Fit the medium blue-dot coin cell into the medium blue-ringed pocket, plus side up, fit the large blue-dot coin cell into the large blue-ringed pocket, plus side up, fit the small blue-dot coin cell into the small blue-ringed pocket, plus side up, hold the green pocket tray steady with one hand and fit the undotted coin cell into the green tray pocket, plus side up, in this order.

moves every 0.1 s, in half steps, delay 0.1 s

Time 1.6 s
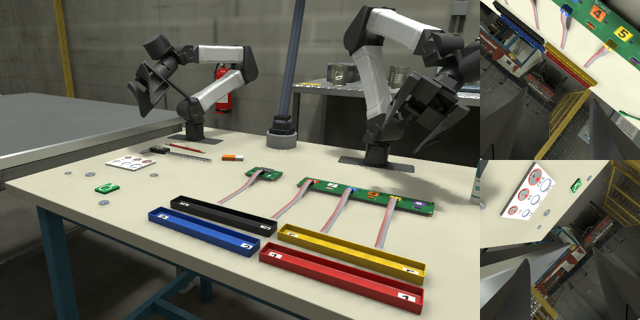C519 R433545492467551421553440440075 L579544420432550446574548453075

hold
R499504484504496502500
R499512460511490503500
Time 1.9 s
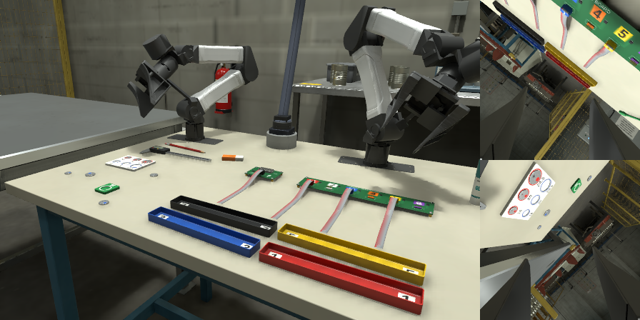C519 R433545492467551421553441440075 L579544420432550446574548453075

R495518432519482507500
R494526406526478509500
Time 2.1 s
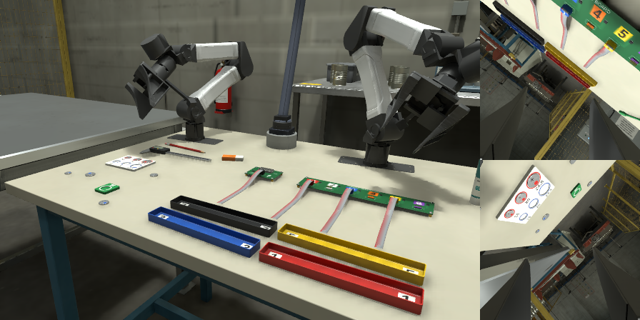C519 R433546488470555422557444440075 L579544420432550446574548453075

R491532388531474510500
R491538376533470510500
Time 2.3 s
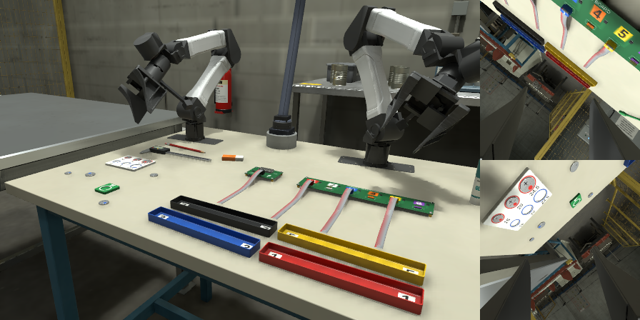C519 R433548479475561425563451440075 L579544420432550446574548453075

R493538372532468512500
R497540371535468512500
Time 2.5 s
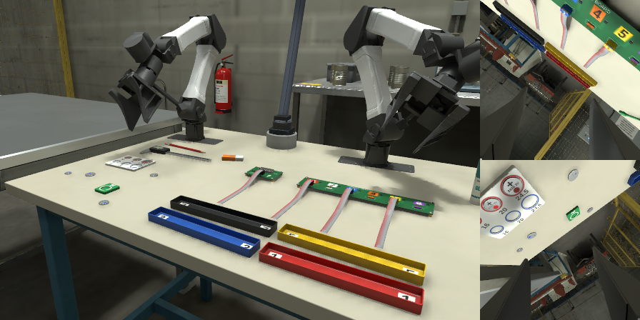C519 R432551470479566428569458441075 L579544420432550446574548453075

R497538371535468512500
R496540372535466512500
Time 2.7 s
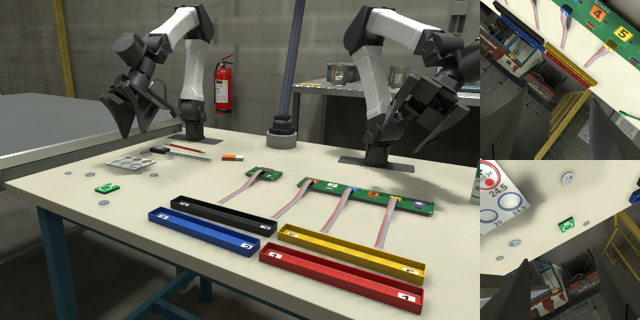C519 R432555455485575436578469445075 L579544420432550446574548453075

R497542382532468512500
R496544391531470510500
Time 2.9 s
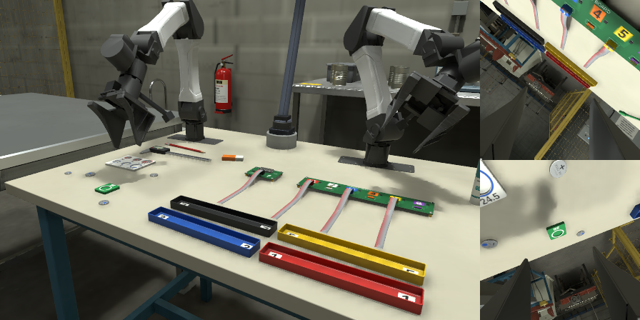C519 R431558443488581443585478452075 L579544420432550446574548453075

R495538402529474509500
R496534412526476509500
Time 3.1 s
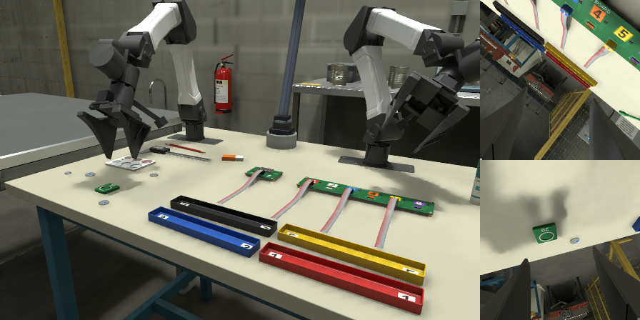C519 R431562433491586450590485458075 L579544420432550446574548453075

R499532423524478508500
R498530432521480505500
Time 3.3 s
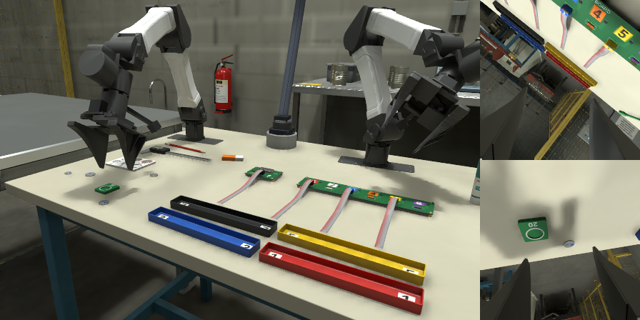C519 R431565425492590457593491464075 L579544420432550446574548453075

R499528445518484505500
R501522456514488504500
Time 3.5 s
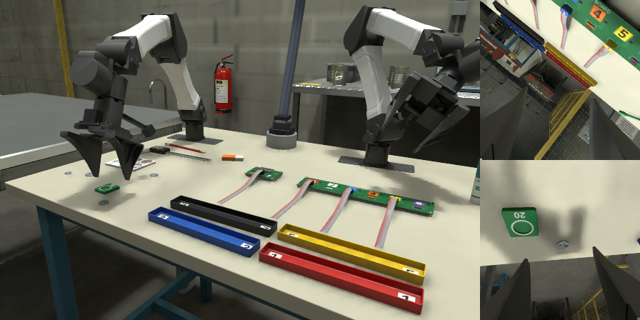C519 R431567420493592461595494468075 L579544420432550446574548453075

R499518469510490505500
R497512476505492503500
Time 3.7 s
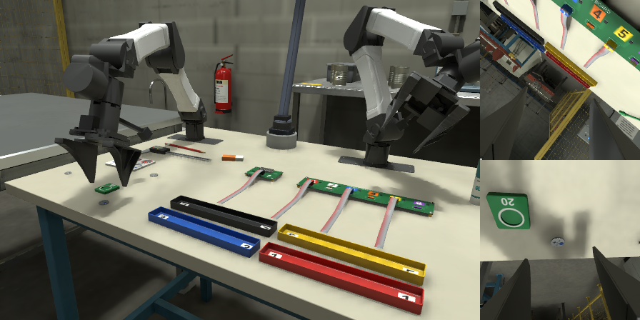C519 R431569416493594466596497472075 L579544420432550446574548453075

R498508483
hold
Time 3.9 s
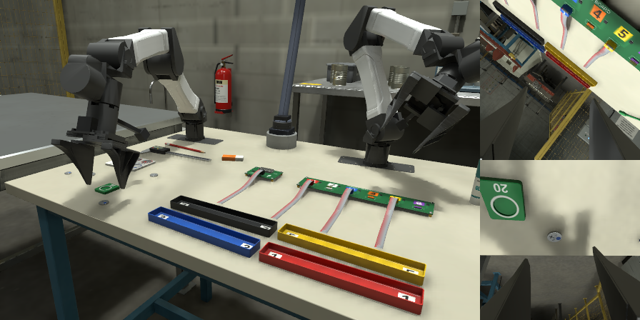C519 R431571414493595468597499475075 L579544420432550446574548453075

R497500494
hold
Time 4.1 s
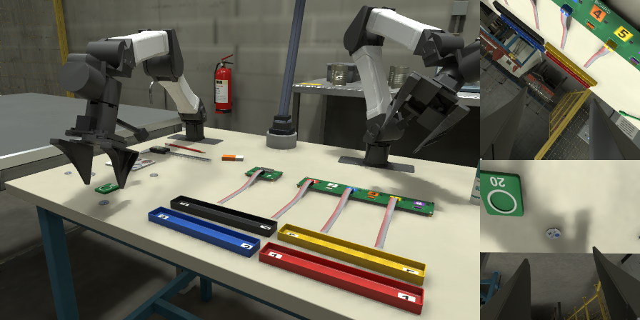C519 R431571413493594468597499475075 L579544420432550446574548453075

R499506499501500501460
R497512503503498500460
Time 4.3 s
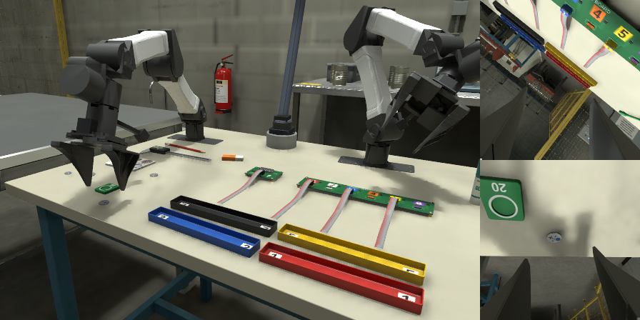C519 R431571412493594468597499475075 L579544420432550446574548453075

R495520510501498499460
R497528511503496497500
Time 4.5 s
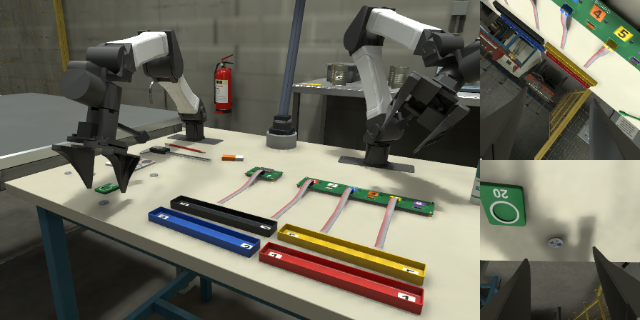C519 R430571413493595468597499476075 L579544420432550446574548453075

R495530510
R496522504
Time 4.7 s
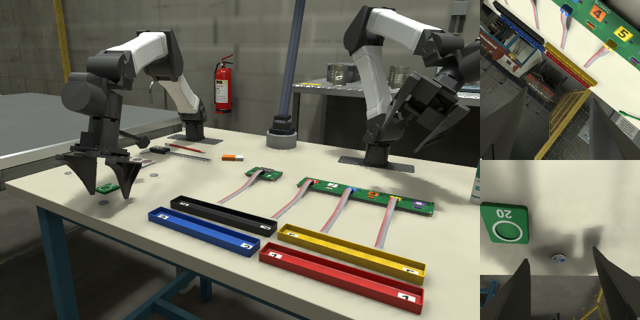C519 R430574414494595469597498477071 L579544420432550446574548453075

R497512500501498499471
hold
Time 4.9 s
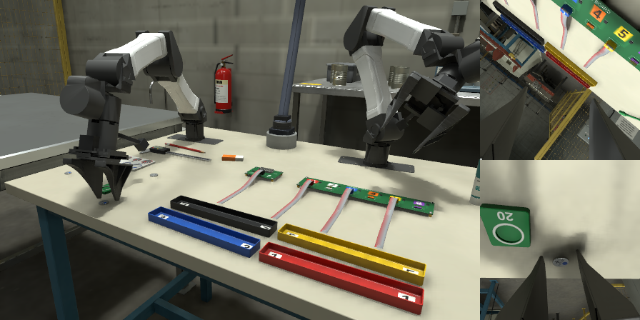C519 R429576414494595469597498477038 L579544420432550446574548453075

R500502500
R500502500500500500500
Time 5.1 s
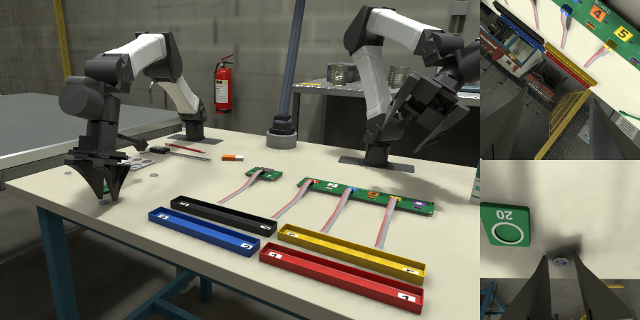C519 R429576414495595470597498477031 L579544420432550446574548453075

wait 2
R499496499
R497488494497500500500
R496488487
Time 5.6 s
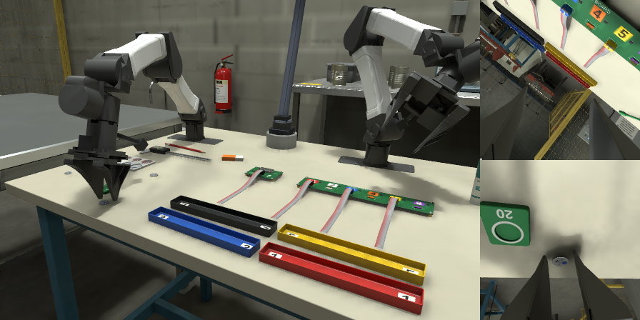C519 R429575414495595470597498477031 L579544420432550446574548453075

R494496484496502501500
R492504483
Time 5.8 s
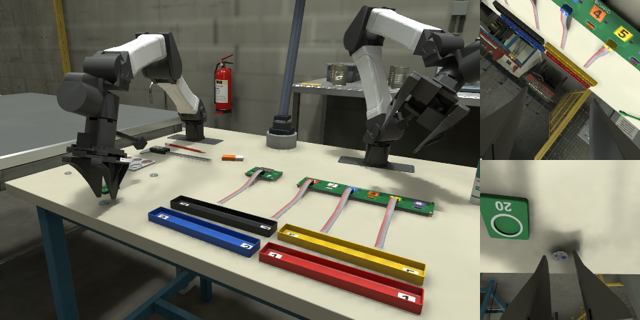C519 R429575413495595469597498477031 L579544420432550446574548453075

R495508486
R496512490
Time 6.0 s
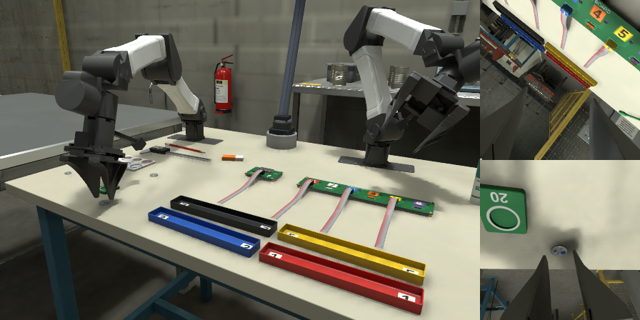C519 R428575411495595468597498477031 L579544420432550446574548453075

R495508491497500500500
R497510494
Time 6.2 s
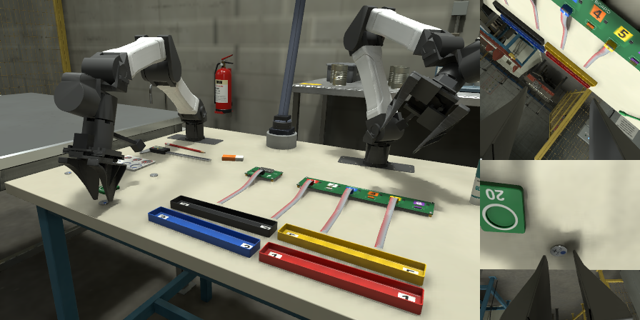C519 R428576410494594467597498477031 L579544420432550446574548453075

hold
hold
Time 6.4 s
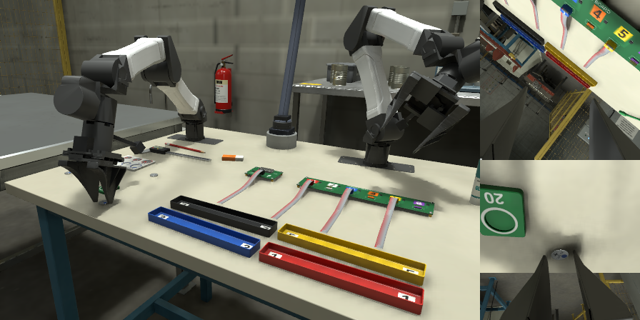C519 R428576410495594467597498477031 L579544420432550446574548453075

R500506500500500500487
hold
hold
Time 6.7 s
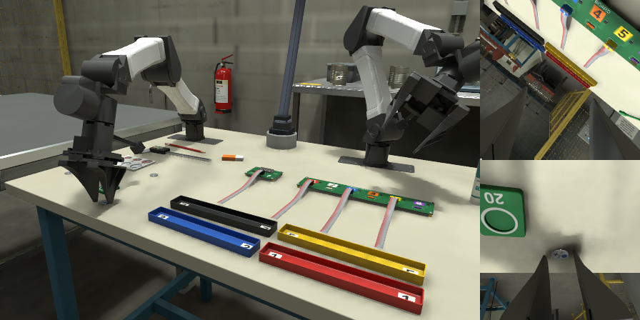C519 R428576410495594467597497477027 L579544420432550446574548453075

hold
R497498508500502500500
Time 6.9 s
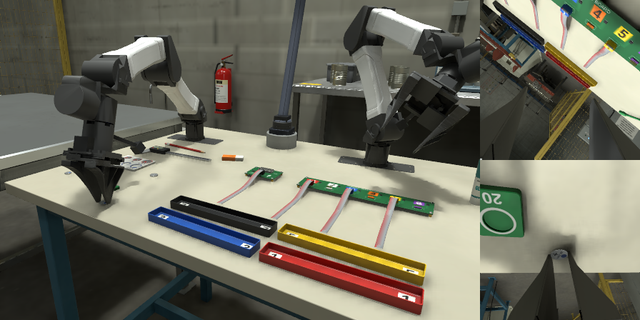C519 R428576410495594467597497477019 L579544420432550446574548453075

R493482522496504501500
R490472552494508503500
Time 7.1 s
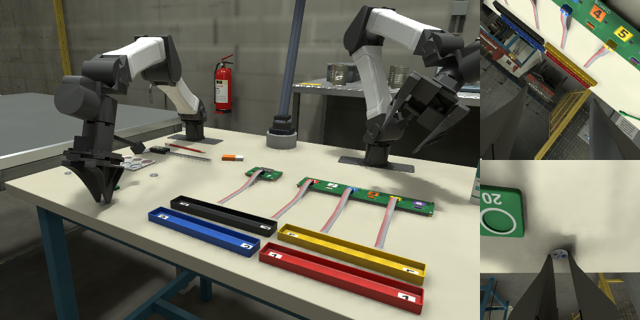C519 R428576410494594465597497477019 L579544420432550446574548453075

R487470581491510505500
R484476603488512505500
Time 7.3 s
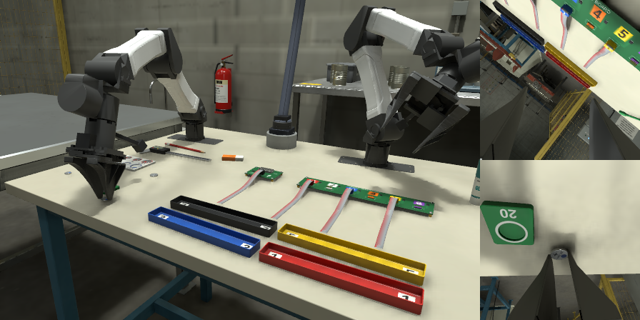C519 R427573413493593463597497475019 L579544420432550446574548453075

R485484615488512505500
R486492620488514505500
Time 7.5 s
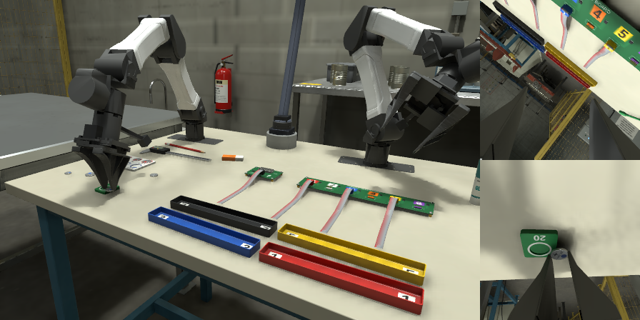C519 R426570419490591460596498472019 L579544420432550446574548453075

R486496617488514505500
R486502617487514504500
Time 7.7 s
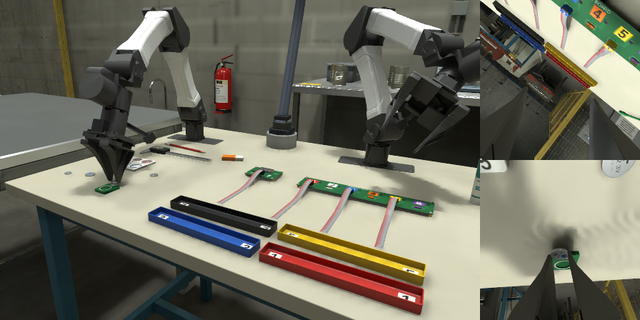C519 R424569430487589456595498468019 L579544420432550446574548453075

R487504614487514504500
R487508608487512504500
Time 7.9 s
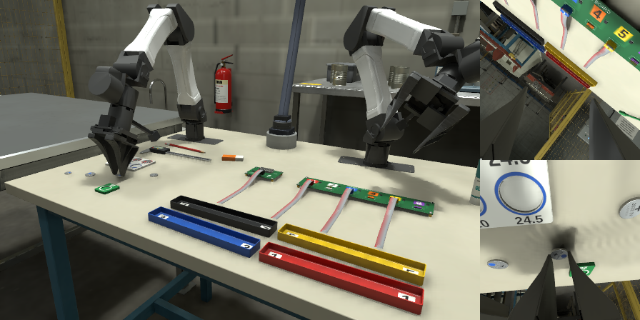C519 R422569443483586452593498463019 L579544420432550446574548453075

R489510599488510505500
R491512580490508504500
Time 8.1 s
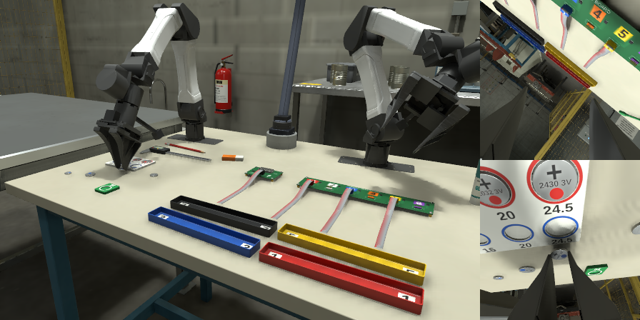C519 R421569451480584449592498460019 L579544420432550446574548453075

R494514559491506502500
R498514540496504501500
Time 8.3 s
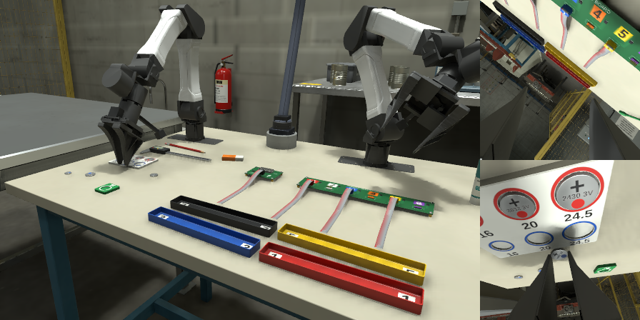C519 R420570460477581447590498457019 L579544420432550446574548453075

R502510523
R504504510
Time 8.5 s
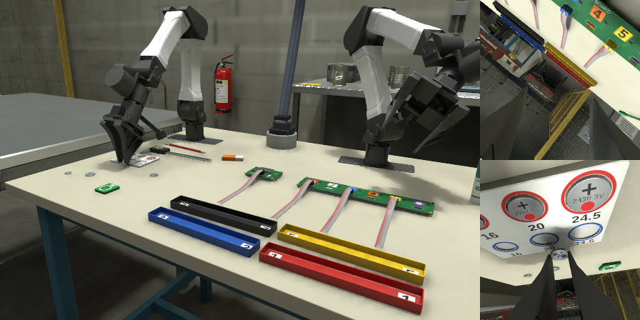C519 R419572466475580445589497455019 L579544420432550446574548453075

hold
hold
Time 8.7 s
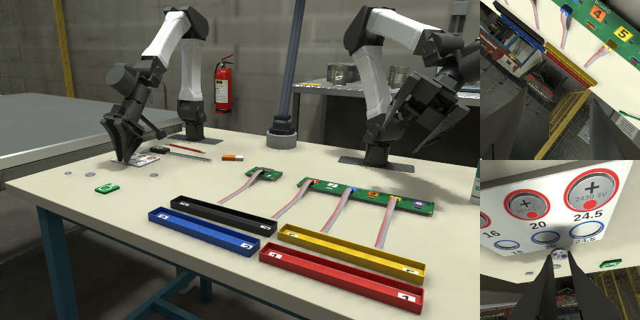C519 R420573467475580446589497455019 L579544420432550446574548453075

hold
hold
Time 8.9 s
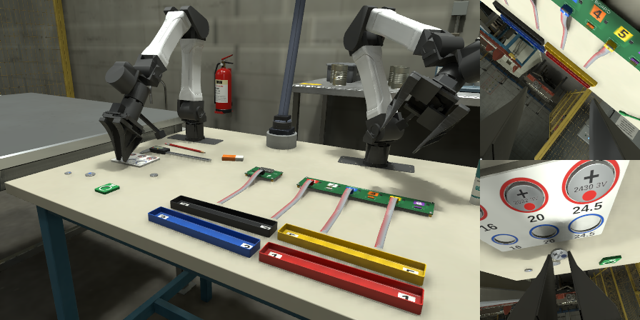C519 R420573467475580446589497455019 L579544420432550446574548453075

R503490516499502501500
R508486533499504501500
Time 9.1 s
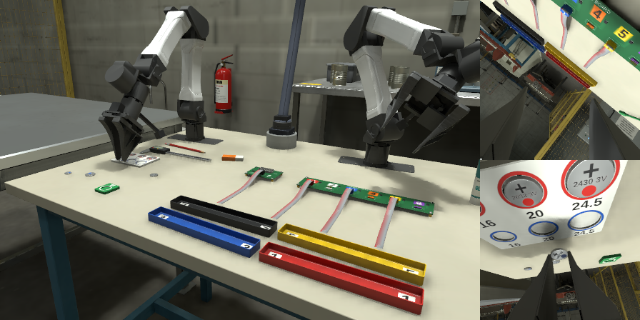C519 R420573467475580446589497455019 L579544420432550446574548453075

R513494539499504501500
R512508535500504500500
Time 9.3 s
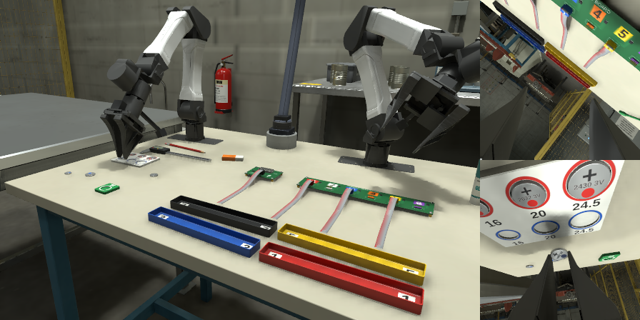C519 R420572469474580445589497454019 L579544420432550446574548453075

R509512525
R505510514
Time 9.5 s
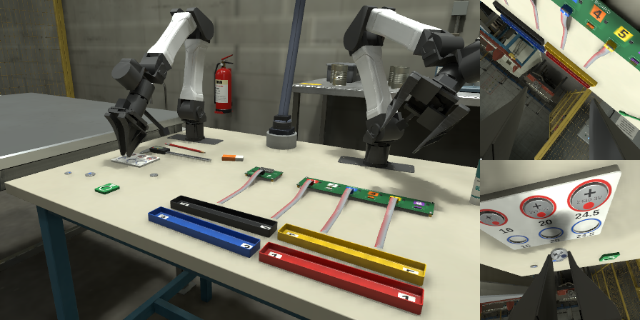C519 R421572472473579445588498453019 L579544420432550446574548453075

hold
hold
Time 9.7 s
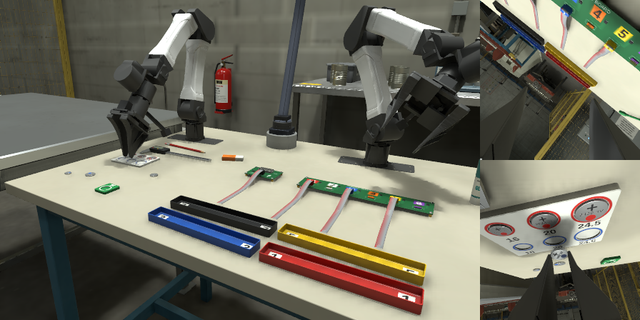C519 R422573474473580446588497452019 L579544420432550446574548453075

hold
R498504504500500500496
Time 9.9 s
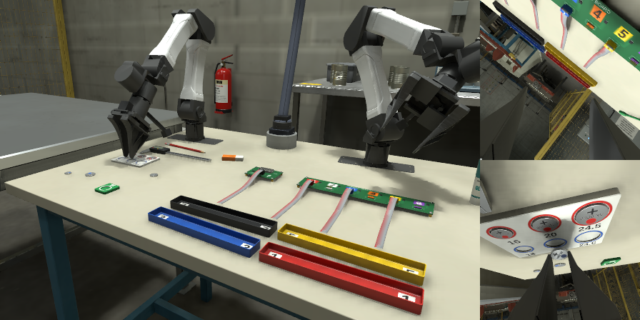C519 R422573475473580446588497452019 L579544420432550446574548453075

R501508507500502500509
R502510509
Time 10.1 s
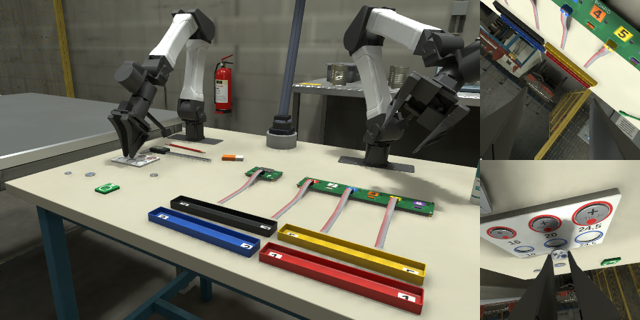C519 R422574475473580446588497452019 L579544420432550446574548453075

R502508509
R502506509
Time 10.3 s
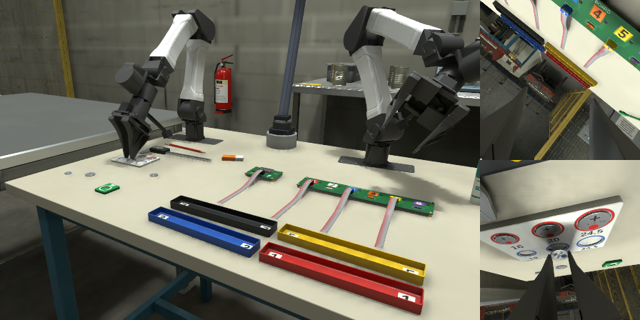C519 R423575476473580446588497452019 L579544420432550446574548453075

R504502507
R504502507
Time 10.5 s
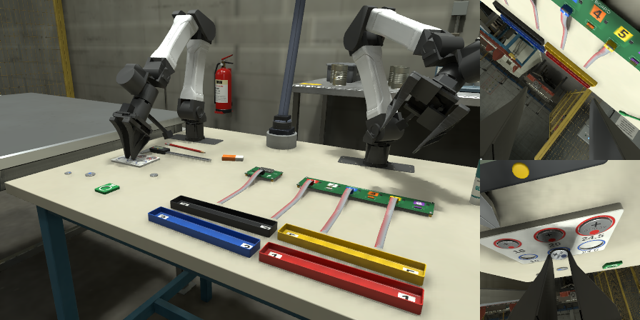C519 R423575477473580446587497452019 L579544420432550446574548453075

R504502507
hold
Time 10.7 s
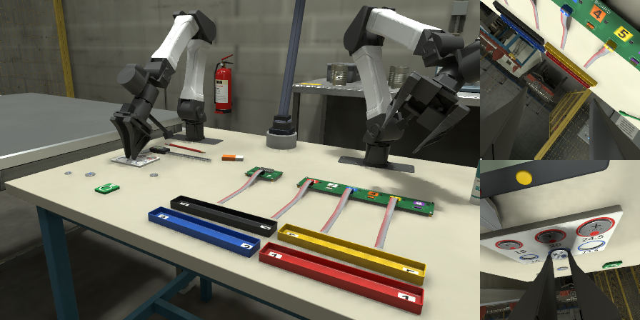C519 R423575477472579446587497452019 L579544420432550446574548453075

hold
R501502504
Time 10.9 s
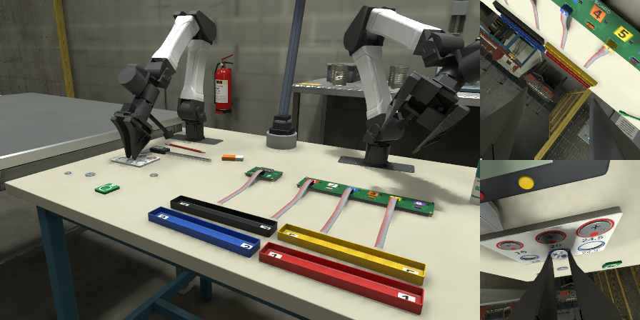C519 R423575478472579446587497452019 L579544420432550446574548453075

hold
R501502504500500500510
R503502503500500500507
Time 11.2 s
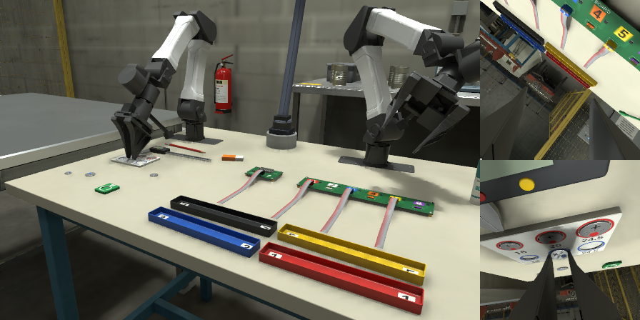C519 R423575478472579446587497452019 L579544420432550446574548453075

hold
R500502503503500500500
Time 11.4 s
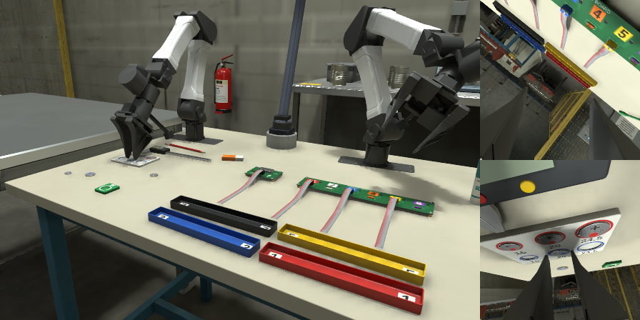C519 R423575478472579446588498452026 L579544420432550446574548453075

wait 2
R497490497506484500509
R492476491508466500500
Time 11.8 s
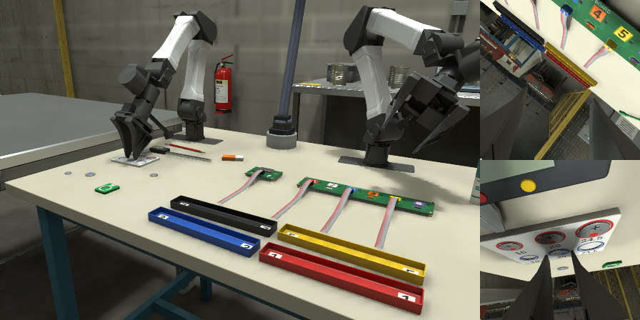C519 R423575478472579446588498452031 L579544420432550446574548453075

R484468479511448503500
R475470469514440504500
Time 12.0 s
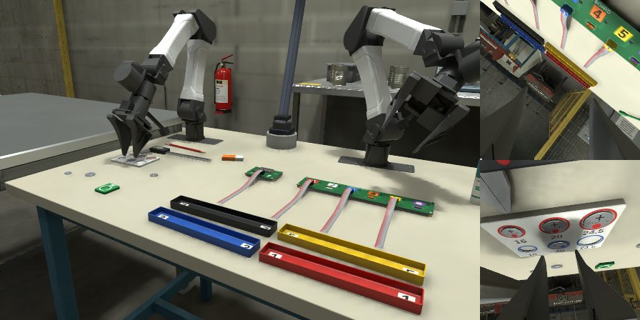C519 R422573477479581445593499464035 L579544420432550446574548453075

R467476460515434502500
R463482455515432502500
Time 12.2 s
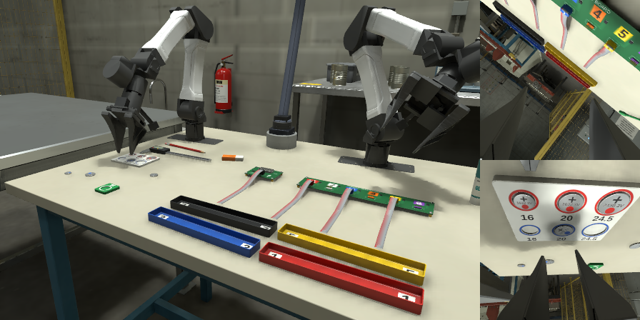C519 R420570473489583446599502483035 L579544420432550446574548453075

R464488454514432504500
R464494454514432504500
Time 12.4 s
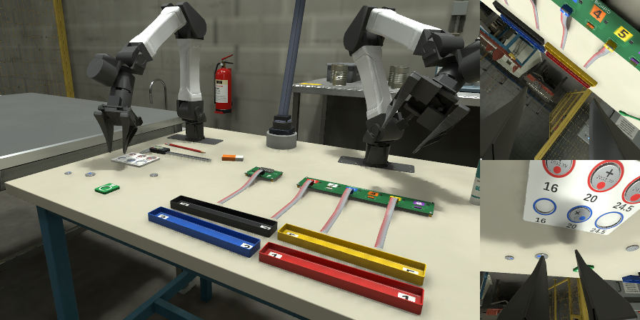C519 R417568470498585448600503500035 L579544420432550446574548453075

R466498453513434502500
R467502451514432501500
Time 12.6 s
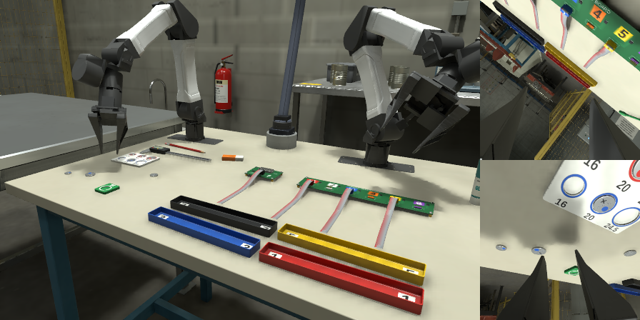C519 R414568466508588453597504522035 L579544420432550446574548453075

R469506450515432502500
R469510453514434504500
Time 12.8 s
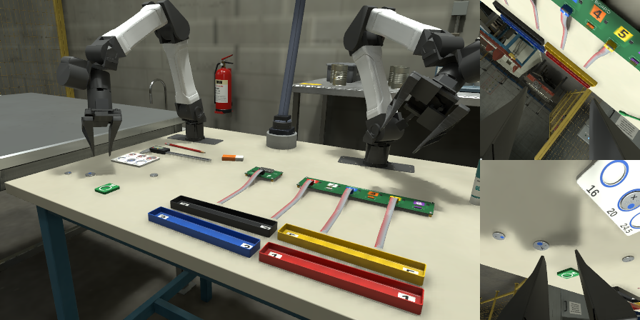C519 R410568460519590462587502548035 L579544420432550446574548453075

R474516456514438504500
R478520461513442502500
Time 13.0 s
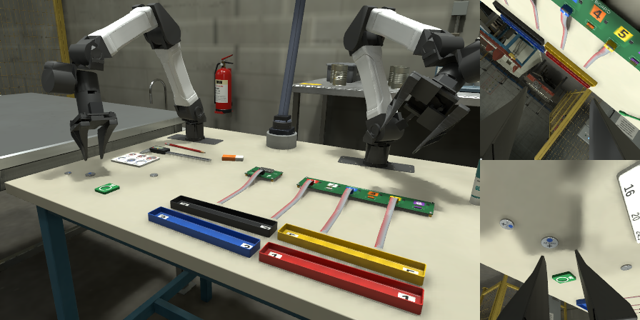C519 R407568456525592470575501566035 L579544420432550446574548453075

R488522468510452502500
R494520478507466502500
